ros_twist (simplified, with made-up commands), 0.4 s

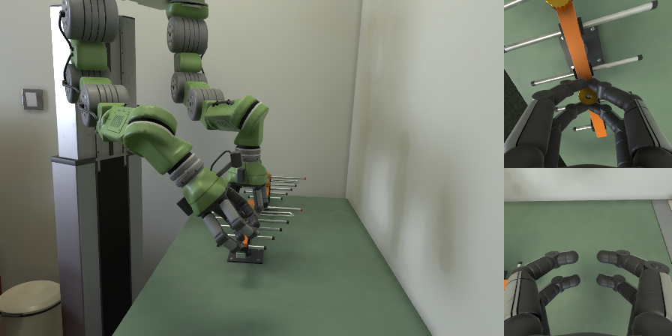R 607 -336 176, 63 30 -72, 42 -91 0, 22, tips 19 -19 131, 18 19 131, -18 19 131, -18 -19 131. L 478 -109 120, 0 0 -100, 99 13 0, 0, tips 19 7 145, 18 -9 145, -18 -5 145, -18 8 145. Base. Camera 907 -942 444, -44 88 -20, 89 45 4

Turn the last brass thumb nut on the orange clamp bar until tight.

right_twist: {linear: {x: 0.000, y: 0.000, z: 0.000}, angular: {x: 0.00, y: 0.00, z: 0.00}}
right_gripper: {position: 0.023}
right_thumb: {thumb_x: 0.000, thumb_y: 0.000, thumb_z: 0.000}
right_index: {index_x: 0.000, index_y: 0.000, index_z: 0.000}
right_middle: {middle_x: 0.000, middle_y: 0.000, middle_z: 0.000}
right_ring: {ring_x: 0.000, ring_y: 0.000, ring_z: 0.000}
left_twist: {linear: {x: -0.002, y: 0.001, z: 0.003}, angular: {x: 0.01, y: 0.01, z: -2.09}}
left_gripper: {position: 0.014}
left_thumb: {thumb_x: 0.001, thumb_y: 0.046, thumb_z: 0.014}
left_index: {index_x: 0.000, index_y: -0.054, index_z: 0.019}
left_middle: {middle_x: 0.000, middle_y: -0.059, middle_z: 0.021}
left_ring: {ring_x: 0.000, ring_y: 0.056, ring_z: 0.019}
cmd_vel: {linear: {x: 0.000, y: 0.000}, angular: {z: 0.000}}
